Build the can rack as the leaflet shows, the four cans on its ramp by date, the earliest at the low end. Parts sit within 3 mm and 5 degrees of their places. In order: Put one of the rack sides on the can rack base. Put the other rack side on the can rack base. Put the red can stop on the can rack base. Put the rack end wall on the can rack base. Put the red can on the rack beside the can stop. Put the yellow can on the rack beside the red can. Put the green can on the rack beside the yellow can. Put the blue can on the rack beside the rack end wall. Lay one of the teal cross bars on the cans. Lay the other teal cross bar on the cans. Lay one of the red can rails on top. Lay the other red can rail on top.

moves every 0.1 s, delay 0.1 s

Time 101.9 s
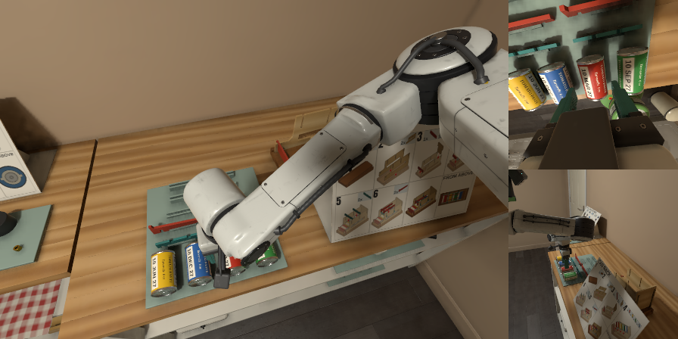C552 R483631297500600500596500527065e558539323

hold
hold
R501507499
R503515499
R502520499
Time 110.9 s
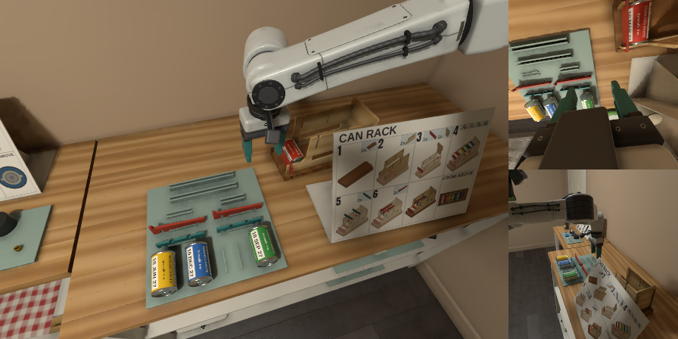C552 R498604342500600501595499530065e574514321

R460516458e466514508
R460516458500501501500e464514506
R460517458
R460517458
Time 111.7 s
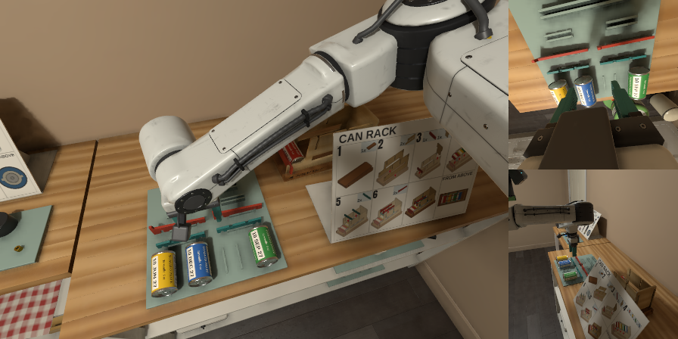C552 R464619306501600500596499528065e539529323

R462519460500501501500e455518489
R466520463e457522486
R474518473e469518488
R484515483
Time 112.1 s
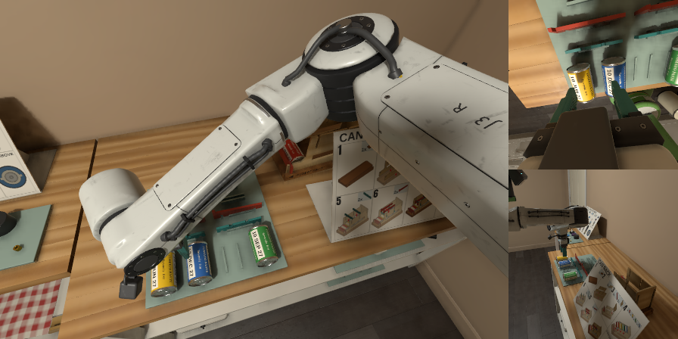C552 R448628289500600500596500527065e521537317

R493509492
R498502498500500500500
hold
hold
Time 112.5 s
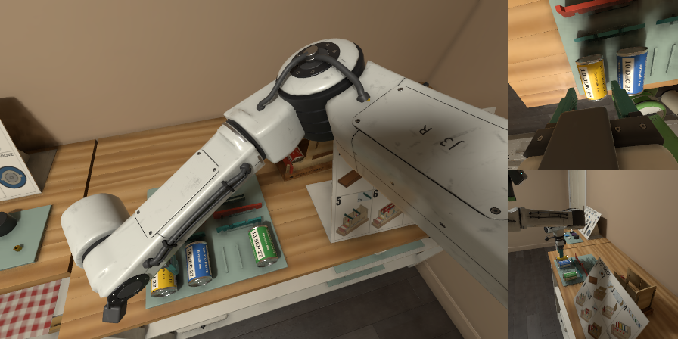C552 R445631286500600500596500527065e518539316

R501508500
R502516499
R502520499
R500519500
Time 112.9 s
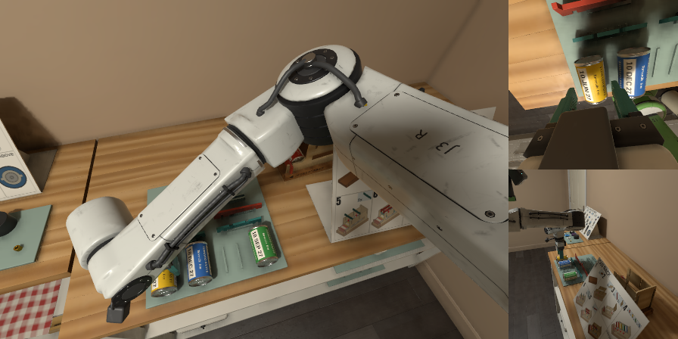C552 R446635286500600500596500527065e519543315

R500516499e497508497
R500511500
R501505500
hold
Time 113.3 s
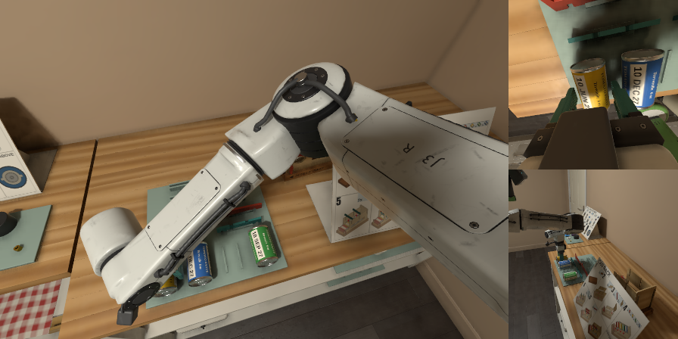C552 R446642286500600500596500527065e518546314

hold
R500500500500500500476
hold
hold
hold
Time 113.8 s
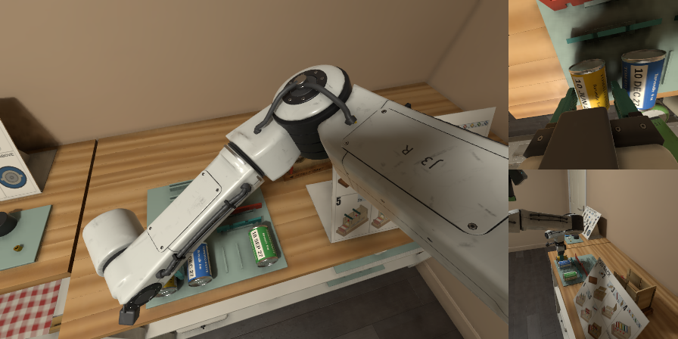C552 R446642286500600500596500527058e518546314

hold
hold
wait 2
R501488500
R503475502
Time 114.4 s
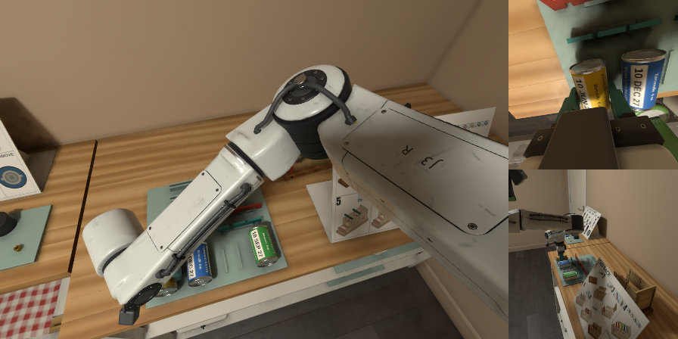C552 R446641286500600500596500527053e518545315

R509460509e513472510
R516452517e522464513
R525452525e533465514
R533459531500499500500e541468514
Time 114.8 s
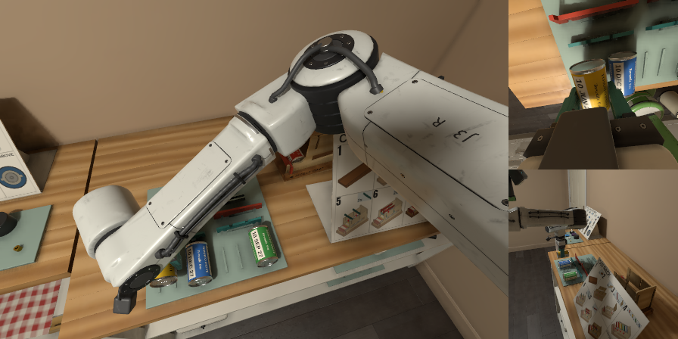C552 R451624291500600500596500527053e528532320

R538466536
R541472539e548475507
R542477540e549476504
R543481541500499500500e547480500
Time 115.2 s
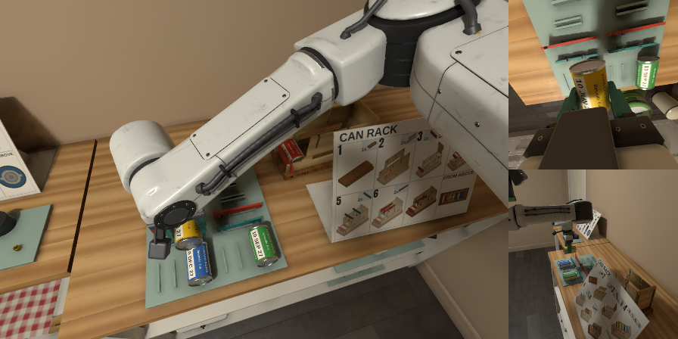C552 R467611307500600500596500528053e549521324

R543484541e548485498
R544486542e545485495
R544488542
R544491542500499499500
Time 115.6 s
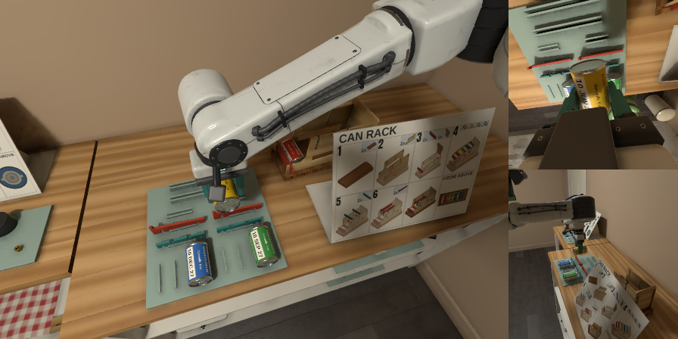C552 R486604325500600500596500529053e569515322

R544490542e535491491
R544491543e533492490
R545493542e530495490
R545494542500499500500e525498491
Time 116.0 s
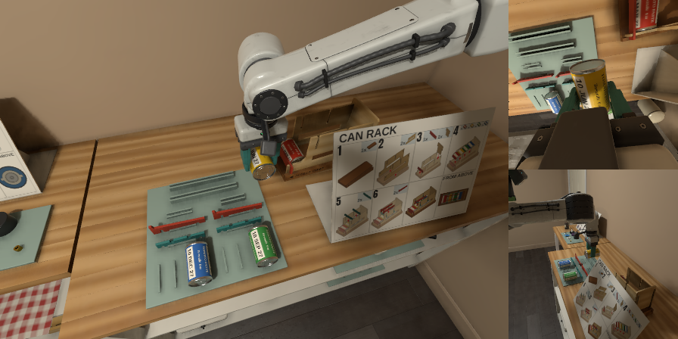C552 R505601344500600500595500530053e584512318

R544494542e521500492
R544494542e518502493
R545495542e515503494
R545497542501499500500e511505496
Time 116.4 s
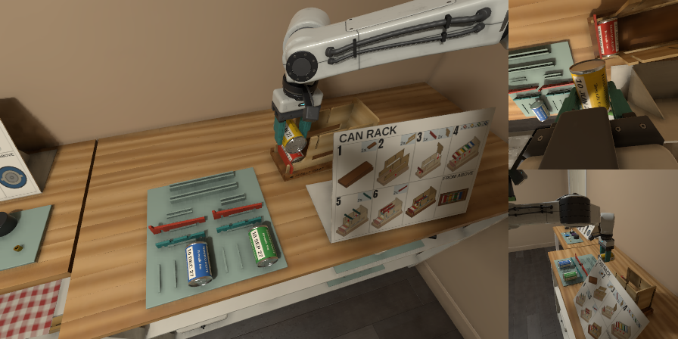C552 R525599362500600499595500531053e592513314

R543500542e506509499
R540503539e502511501
R531507528e500511502
R519510517e498511503
